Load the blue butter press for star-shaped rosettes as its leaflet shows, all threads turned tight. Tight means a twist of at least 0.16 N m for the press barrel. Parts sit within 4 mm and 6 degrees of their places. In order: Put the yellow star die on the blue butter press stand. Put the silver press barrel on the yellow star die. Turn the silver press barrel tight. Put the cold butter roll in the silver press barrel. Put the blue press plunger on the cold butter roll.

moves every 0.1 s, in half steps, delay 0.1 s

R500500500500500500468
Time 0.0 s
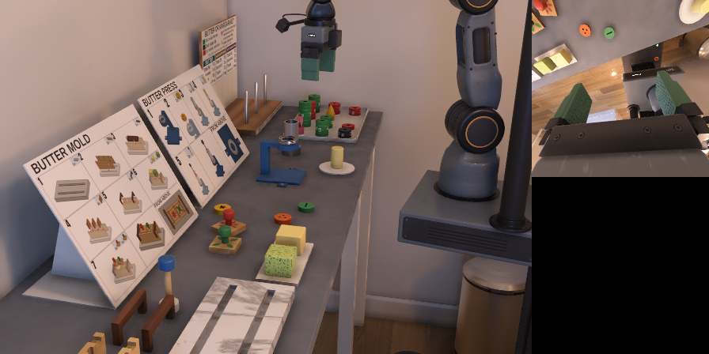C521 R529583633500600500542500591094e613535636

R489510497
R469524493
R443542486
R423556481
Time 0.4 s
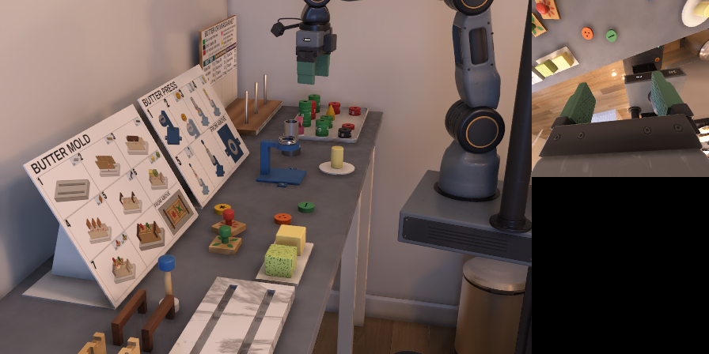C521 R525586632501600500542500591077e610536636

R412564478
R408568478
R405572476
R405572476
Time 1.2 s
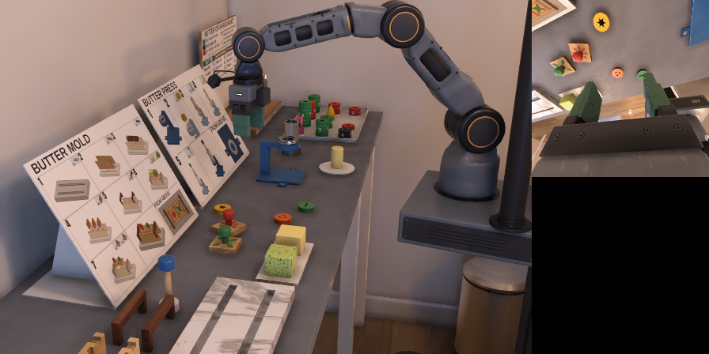C521 R485618622501600500542500591062e568557631

R443606486
R459612489
R473610494
R484606496
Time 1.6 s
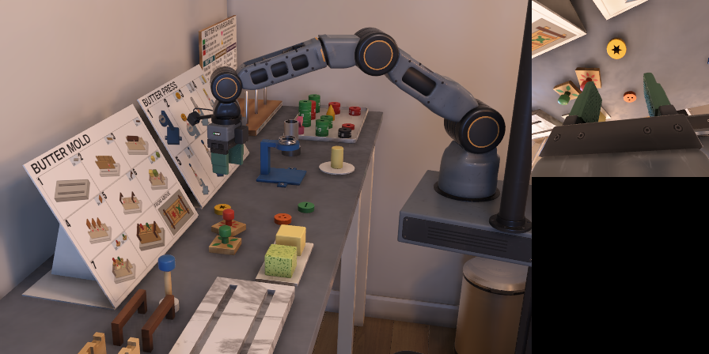C521 R476638620501600500542500591062e559568629

R491588498
R498566501501500502500
R500540500
hold
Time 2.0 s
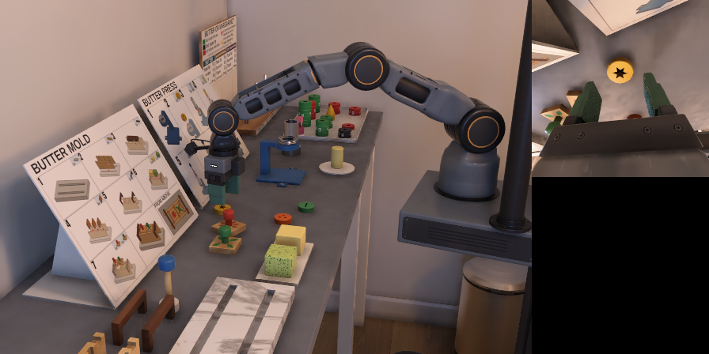C521 R475656620501600500542500591062e554577629

R500502500
hold
hold
R495506504
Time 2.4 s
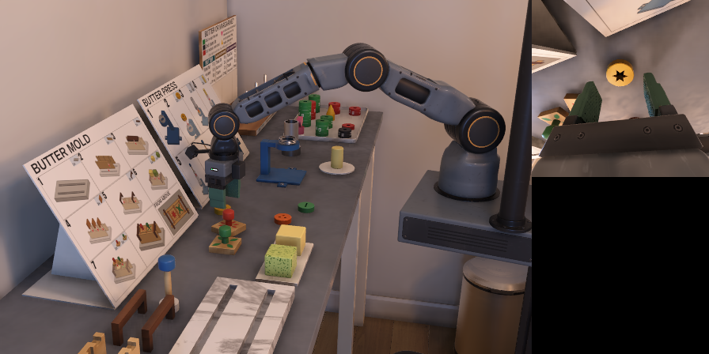C521 R475656620500600500542500591062e554577629

R490518507
R490526507
R493526504500500500466
R496518501
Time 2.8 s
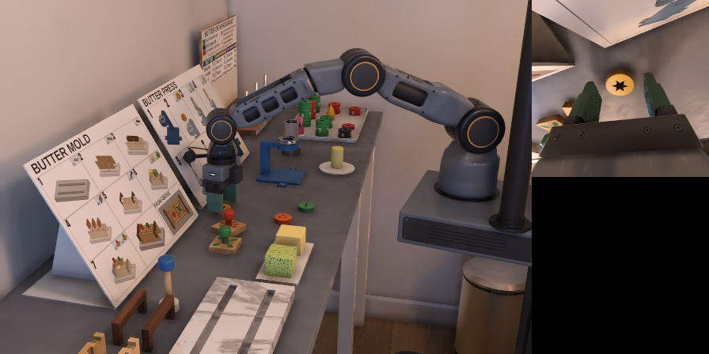C521 R473661621500600500542500591062e552581629

R500512500
R500506500
hold
hold
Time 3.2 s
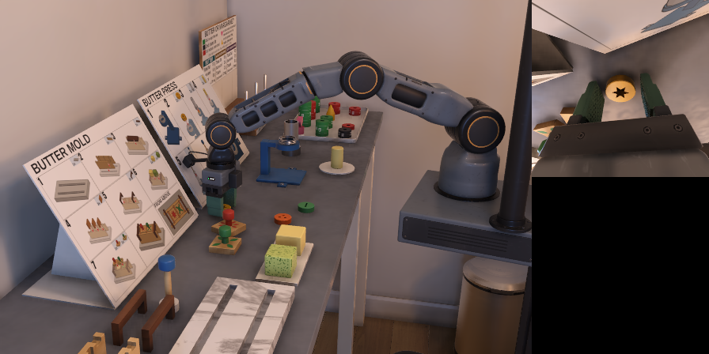C521 R473662621500600500542500591045e551581629

hold
hold
hold
R502476501
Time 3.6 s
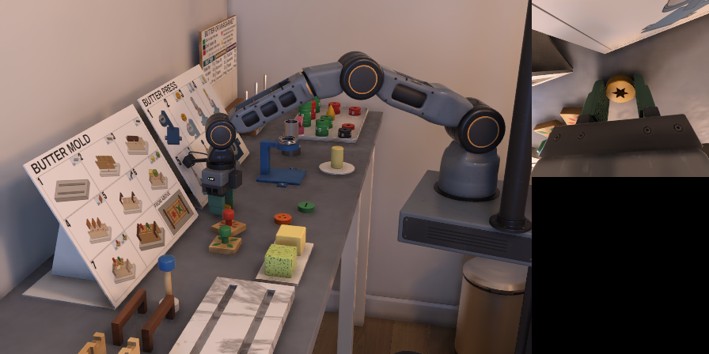C521 R473662621500600500542500591038e551581629

R504452507
R516434525499496502500
R528430544499490504500
R542434565499486504500
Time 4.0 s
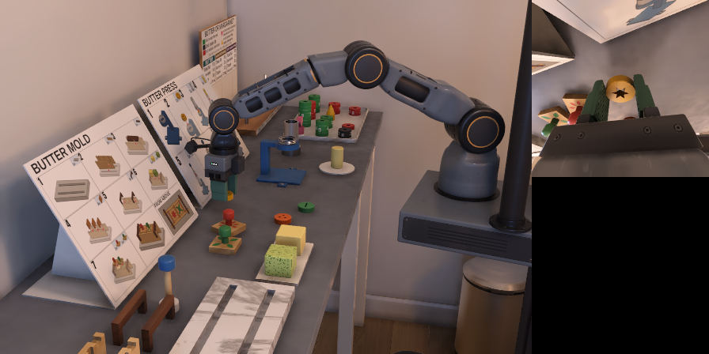C521 R476650626498600500539501592038e556571632

R553444580502482506500
R559454591502480506500
R562460594502478508500
R562464596502476508500
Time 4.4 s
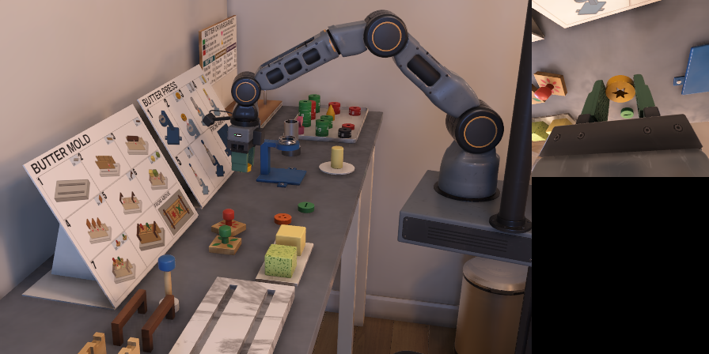C521 R488640644493600500525502597038e569556639

R562464596502476508500
R562464596502478508500
R562466594504478507500
R558466589504482505500
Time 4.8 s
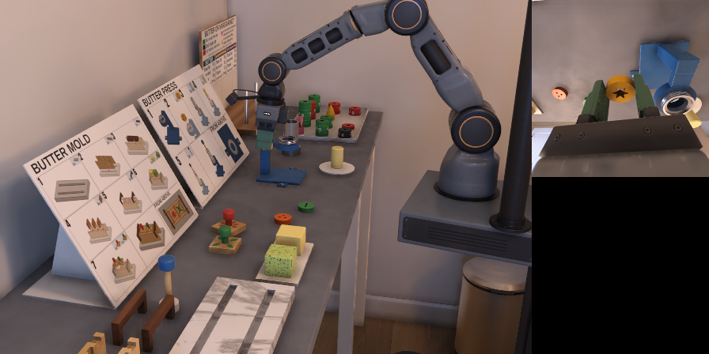C521 R502632664487599499508502600038e582546646

R554470582503486503500
R542476565503490503500
R530484545502494501500
R513492523
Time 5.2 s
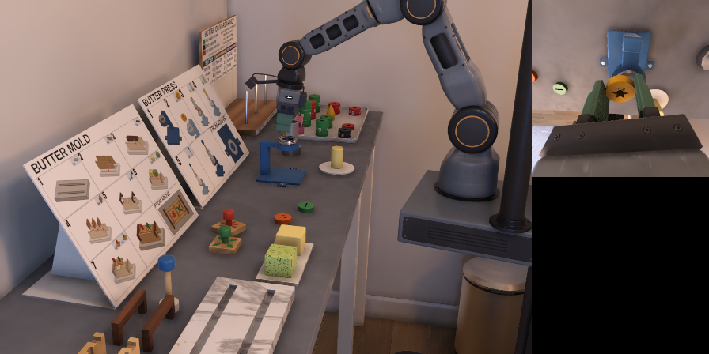C521 R511627677484599500500500600038e591543649

R504498507500498500500
hold
hold
R504514499
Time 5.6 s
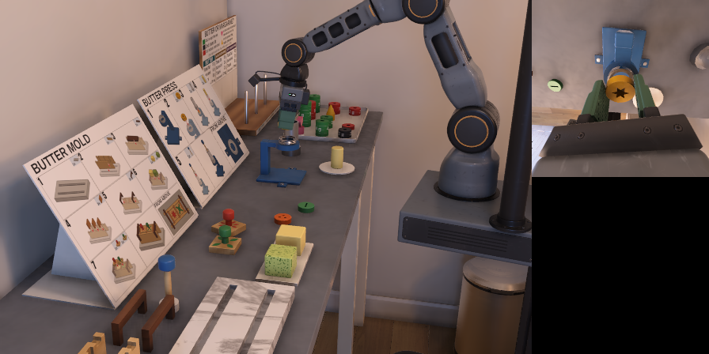C521 R512627678484599500499500600038e591542649

R506528500
R506530500
R504522499
R502516499
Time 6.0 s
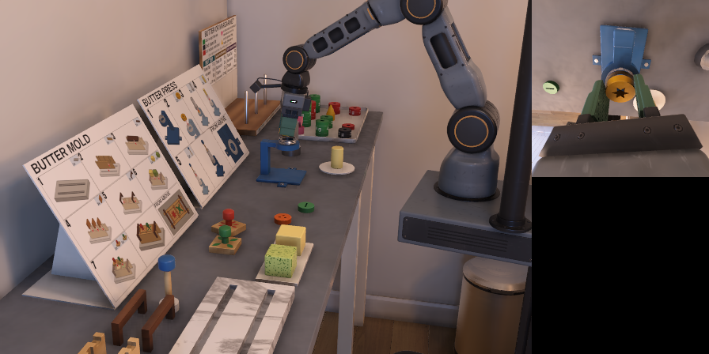C521 R513632678484599500499500600038e590543650

R500510500
R504506501
R510504499499500498500
R508504500500500492500
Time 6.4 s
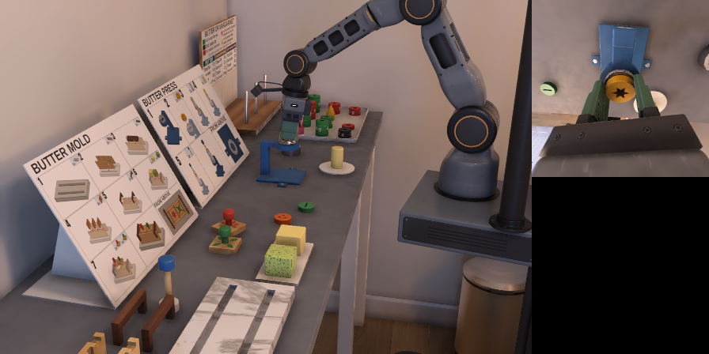C521 R514634678484599500499500600038e590543650

R504506501501500481500
R502506501501502477500
R501506502500502479500
R500504500500500487500
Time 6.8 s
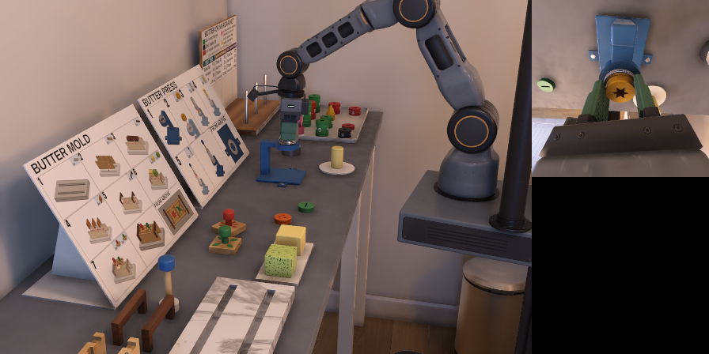C521 R514635678497600500500500600038e585546651

R500502500
hold
hold
R500502500499500498515
hold
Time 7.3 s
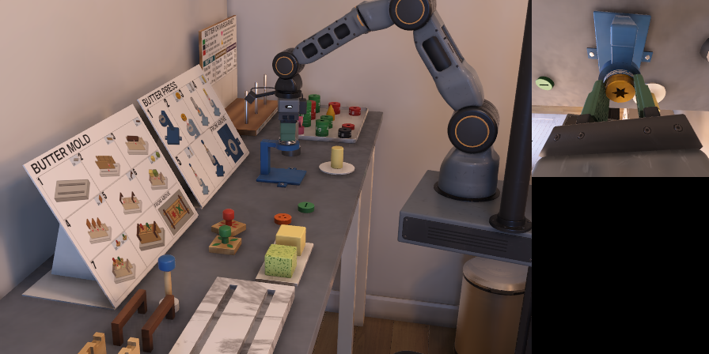C521 R514635678500600500500500600038e584547651

hold
hold
hold
hold
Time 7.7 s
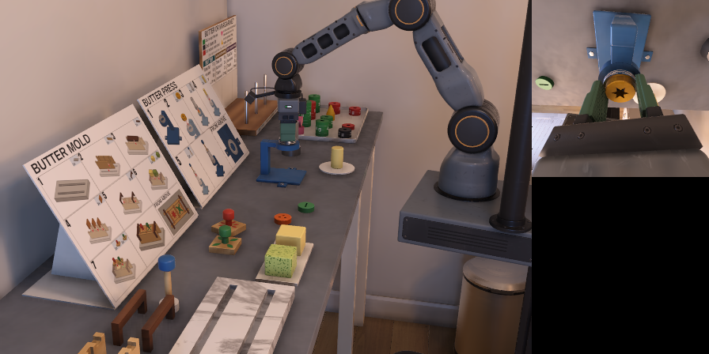C521 R514635678500600500500500600051e584547651

hold
hold
hold
hold
R502480512500500500513
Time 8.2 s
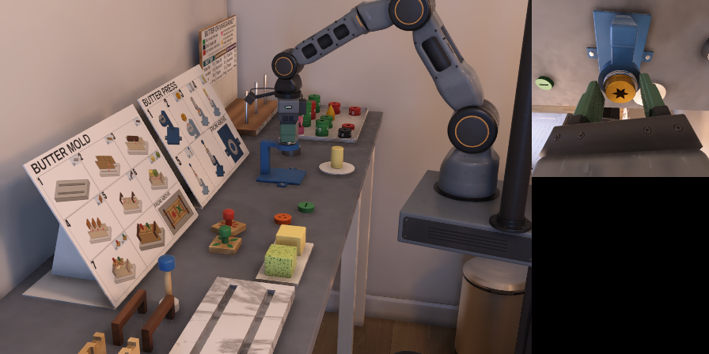C521 R514635678500600500500500600053e584547651

R502464529500498500500
R505466559500486500500
R508480588500472500500
R509492608500456500500
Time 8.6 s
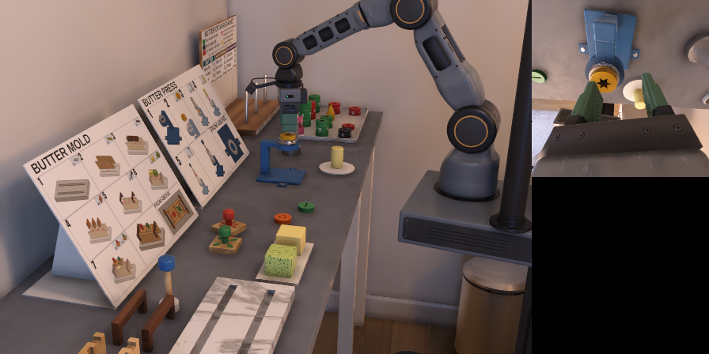C521 R515629689500600500489500599066e585547655

R512498616500446500500
R512500617502440499500
R510502618502440499500
R510504610500446500500
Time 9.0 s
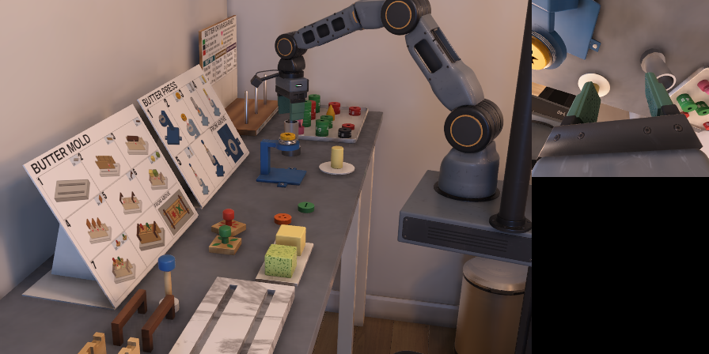C521 R517629711500600500455500589066e583551663

R510510597500456500500
R508522567502470501500
R503530537502482501500
R500522515502490499500
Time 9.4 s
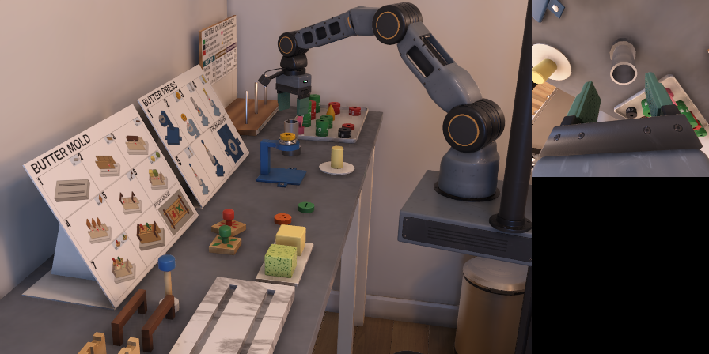C521 R519633729500600500431500572066e580560675

hold
R500500500
hold
R498504499
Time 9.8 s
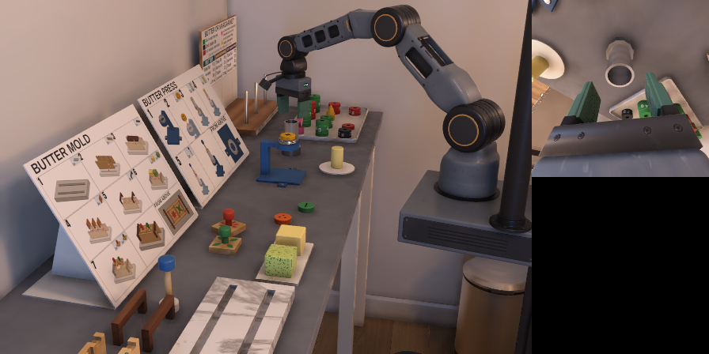C521 R519634729500600500429500571066e579560675

R497526497
R494548493
R494558495
R497552497500500500466
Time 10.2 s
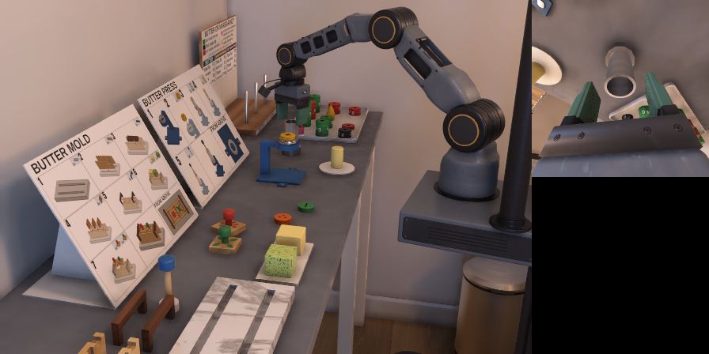C521 R518642729500600500429500571066e577563676

R499532498
R500514500
hold
hold
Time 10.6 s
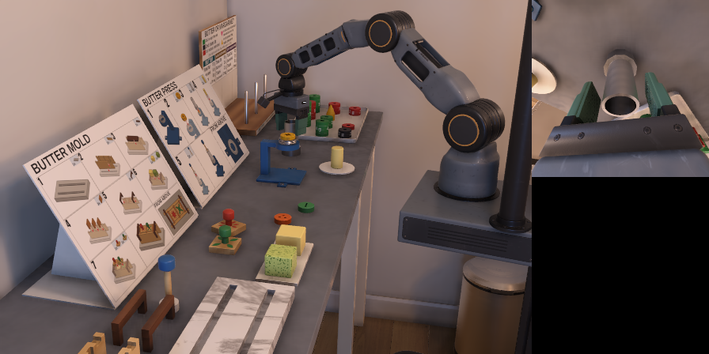C521 R518646728500600500429500571059e576564677

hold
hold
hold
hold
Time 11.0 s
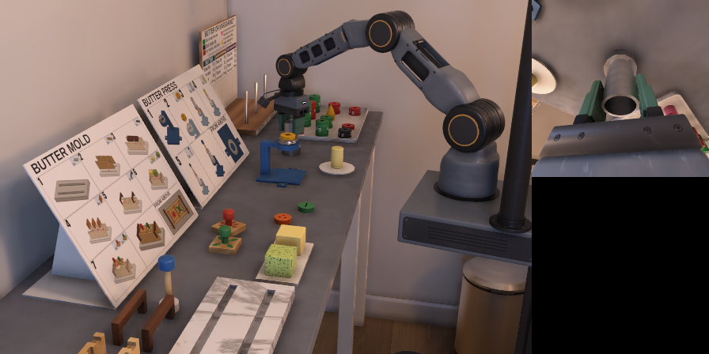C521 R518646728500600500429500571043e576564677

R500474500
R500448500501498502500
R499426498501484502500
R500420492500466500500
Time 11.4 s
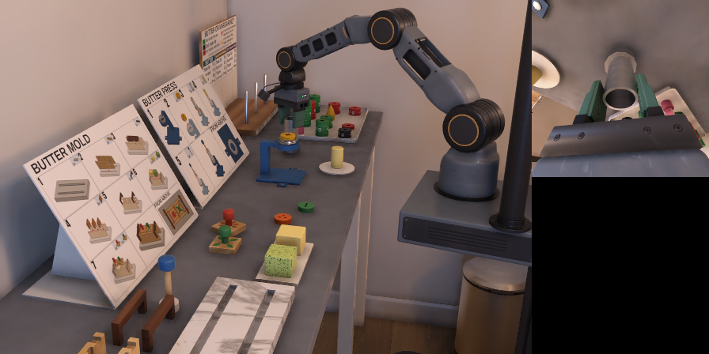C521 R518637728499600500426499568044e578561675

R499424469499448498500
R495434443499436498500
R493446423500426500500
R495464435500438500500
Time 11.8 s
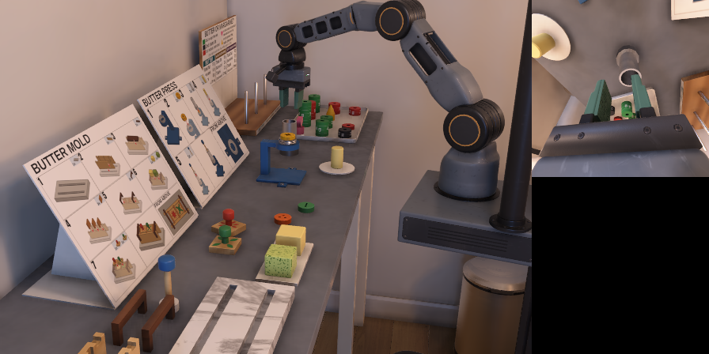C521 R517623718500600500404499529032e582554668

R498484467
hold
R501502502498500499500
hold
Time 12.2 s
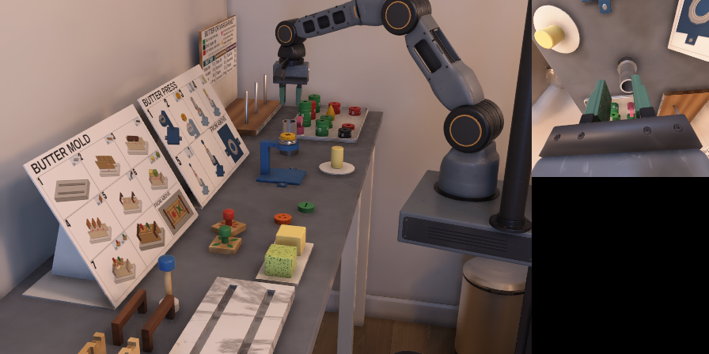C521 R517621714500600500401500516032e583552665

R500500500500500500500
hold
hold
R502512527500502500534
R504526553
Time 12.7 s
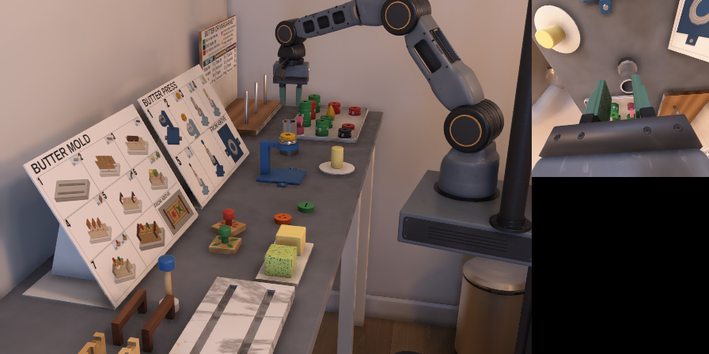C521 R517622715500600500401500516032e583553666

R505540572500504500500
R504544570500506500500
R503544551
R501542531
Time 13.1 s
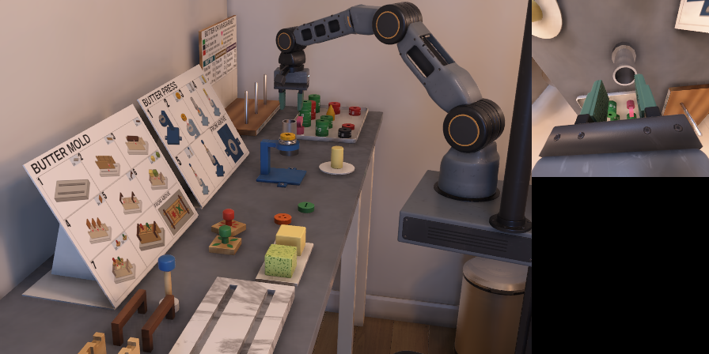C521 R518629728500600499402500519045e580559673

R499526511
R501508502
hold
hold
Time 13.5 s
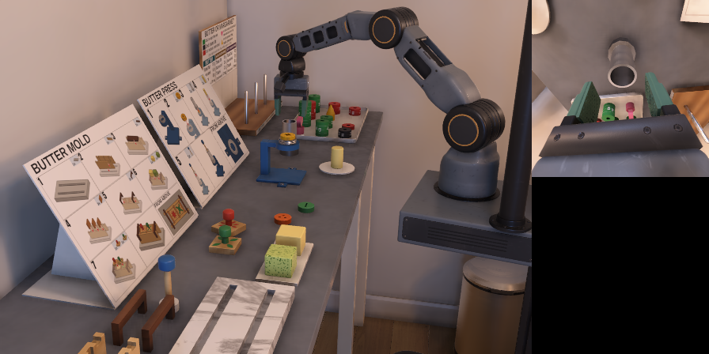C521 R518634730500600500402500519066e578562676

R495526497500502500500
R492550494
R494560495
R498550499502500499466
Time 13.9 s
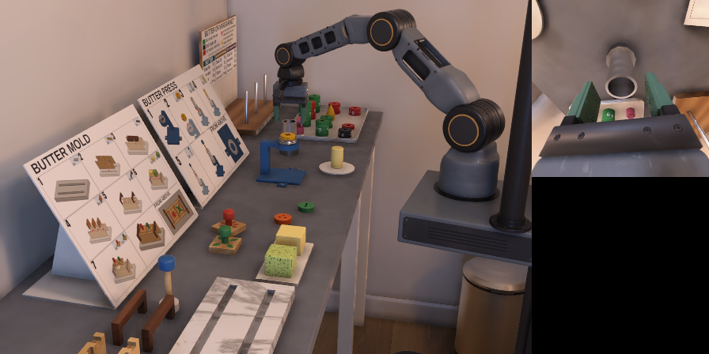C521 R517642730500600500402500520066e576564677

R500532500
R499514498
hold
R500500500
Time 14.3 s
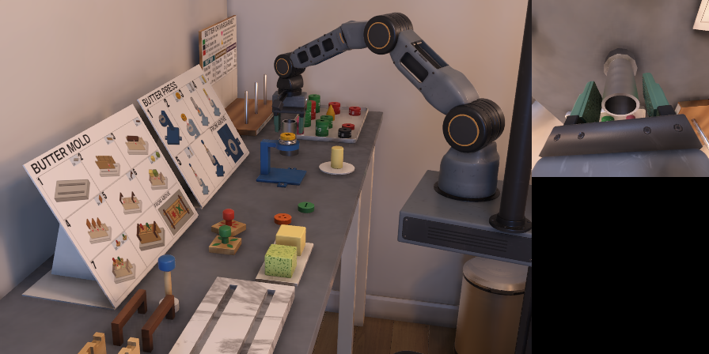C521 R517646729500600500402500520051e576565677

hold
hold
hold
hold
R500476500
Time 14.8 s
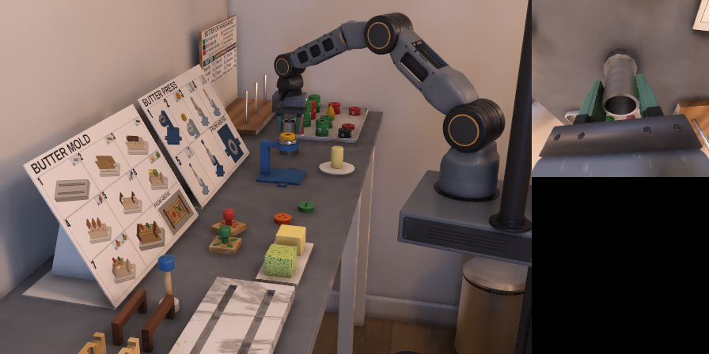C521 R517646730500600500402500520043e576566678

R501448496500496500500
R499420482500484500500
R498408465500468500500
R497410440500452500500
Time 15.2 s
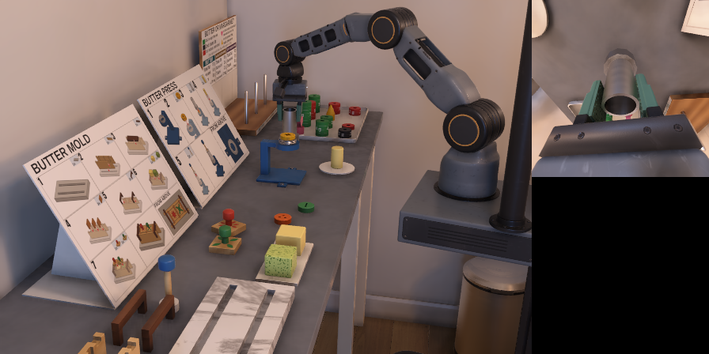C521 R516632726500600501400500508043e579560673

R496420418500440500500
R494434397499432498500
R493444387499424498500
R493450381498422501500
